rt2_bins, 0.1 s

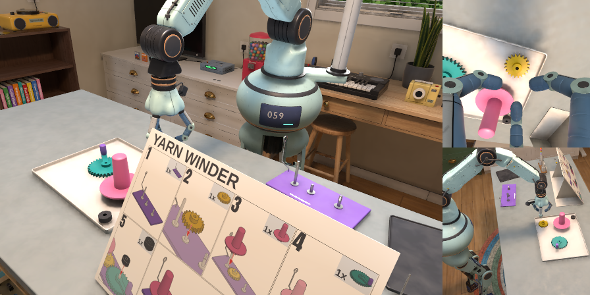R 469 -319 117, 0 0 -100, 74 67 0, 40, tips 0 -29 133, 24 14 132, -24 14 132. Base. Camera 1210 -110 515, -88 -8 -47, -11 99 4

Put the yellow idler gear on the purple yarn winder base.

0 129 128 119 128 128 124 208 128 130 127 129 128 128 127 128 128 128 128 128
